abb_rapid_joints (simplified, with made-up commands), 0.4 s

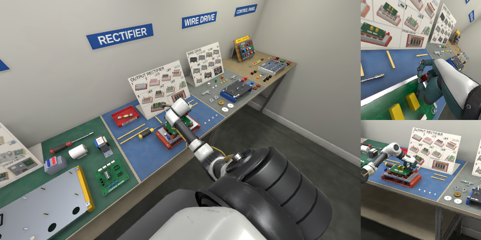R joints 15 20 87 -14 -76 52, 501 -450 83, 6 -7 -100, 61 -79 9, 5, tips 15 32 106, 28 59 108, 6 45 64, -10 42 57, -22 42 52. Torso joints 447. Base. Head -40 48. Camera 52 -55 699, 51 -43 -74, -64 -77 0
MoveAbsJ [15.2,19.7,87.4,-13.6,-75.8,52.0], v10, fine, tool0;
g_MoveTo 4.9;
Set_thumb [15.3,31.8,106.0];
Set_index [28.2,58.7,108.2];
Set_middle [6.1,44.6,63.8];
Set_ring [-9.8,42.2,57.3];
Set_little [-22.4,41.6,52.2];
Set_torso [447.4];
Set_base [0.0,0.0,0.0];
Set_head [-39.9,47.8];

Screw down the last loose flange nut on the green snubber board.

MoveAbsJ [12.0,24.3,91.1,-2.9,-70.3,41.6], v150, fine, tool0;
g_MoveTo 6.6;
Set_thumb [16.5,31.5,106.0];
Set_index [19.1,62.4,108.2];
Set_middle [6.1,43.9,73.4];
Set_ring [-9.8,40.2,63.8];
Set_little [-21.3,39.7,55.5];
Set_base [-0.1,-0.1,0.0];
